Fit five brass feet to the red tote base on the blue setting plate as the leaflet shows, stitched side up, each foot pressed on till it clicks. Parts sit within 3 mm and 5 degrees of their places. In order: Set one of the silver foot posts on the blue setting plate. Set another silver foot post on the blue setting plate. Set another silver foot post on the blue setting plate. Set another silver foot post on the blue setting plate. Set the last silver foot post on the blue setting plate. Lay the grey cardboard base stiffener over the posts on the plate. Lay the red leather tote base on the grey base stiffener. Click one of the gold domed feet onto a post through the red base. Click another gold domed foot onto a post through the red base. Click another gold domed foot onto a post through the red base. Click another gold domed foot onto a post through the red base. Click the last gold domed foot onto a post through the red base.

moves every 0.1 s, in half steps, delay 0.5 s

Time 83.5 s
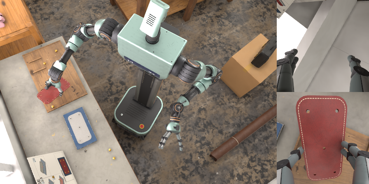C569 R375897400471595488420483557098t500441646i512556647m488556647e432824474 L569846298486523404589545498126t500575645i512426647m488426647e634820409

R563498415502462502500
R565498416503462504500
R568498420503464504500
R570498424504464501500
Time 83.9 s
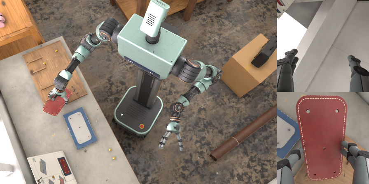C569 R387897379473594481407480530098t500441646i512556647m488556647e441835460 L569846298486523404589545498126t500575645i512426647m488426647e634820409

R569498428506464499500
R567500430512466496500
R562506437517470494500
R560514437521470493500
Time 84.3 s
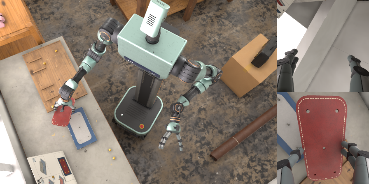C569 R398897363476594477403478508098t500441646i512556647m488556647e453842445 L569846298486523404589545498126t500575645i512426647m488426647e634820409

R556524438522470495500
R549532445520470495500
R542538456520472495500
R528540472514480496500
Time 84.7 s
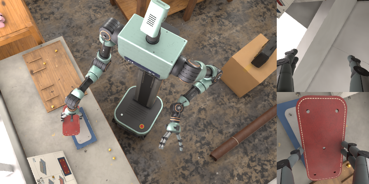C569 R414898347485597481404481479098t500441646i512556647m488556647e462843429 L569846298486523404589545498126t500575645i512426647m488426647e634820409

R516536484508488497500
R505520495
R502506498500498500500
R500498502
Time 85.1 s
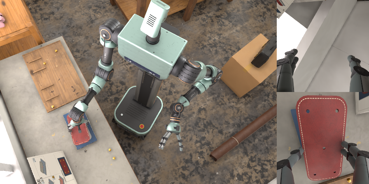C569 R423905337491599492409488460098t500441646i512556647m488556647e466839411 L569846298486523404589545498126t500575645i512426647m488426647e634820409

hold
hold
hold
hold
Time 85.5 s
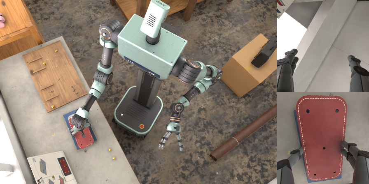C569 R425910334492600496411491454098t500441646i512556647m488556647e465836407 L569846298486523404589545498126t500575645i512426647m488426647e634819409

hold
R499498504
hold
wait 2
R492498515
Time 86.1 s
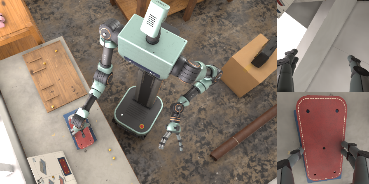C569 R425910334492600495411491454098t500441646i512556647m488556647e465836407 L569846298486523404589545498126t500575645i512426647m488426647e634819409

R486500528
R481504537502498502500
R481506537
R487508526
R494510515
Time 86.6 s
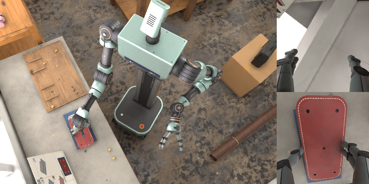C569 R423910336492600495411491454098t500441646i512556647m488556647e465837408 L569846298486523404589545498126t500575645i512426647m488426647e634819409

R499510504
R500510502
R500508500
R500508502
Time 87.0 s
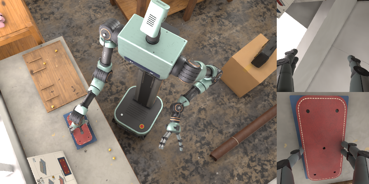C569 R420912342491600496412491454098t500441646i512556647m488556647e463839412 L569846298486523404589545498126t500575645i512426647m488426647e634819409

hold
hold
hold
Rt500510501i500493501m500493501
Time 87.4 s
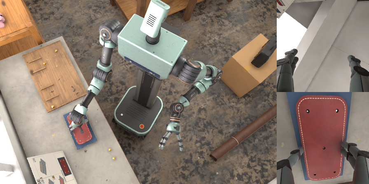C569 R420914342491600496412491453098t500441646i512556647m488556647e463839412 L569846298486523404589545498126t500575645i512426647m488426647e634819409

Rt500501500i500501500m500501500
Rt500498500i500502500m500502500
Rt500497500i500503500m500503500
Rt500496500i500504500m500504500
Ri500504500m500504500
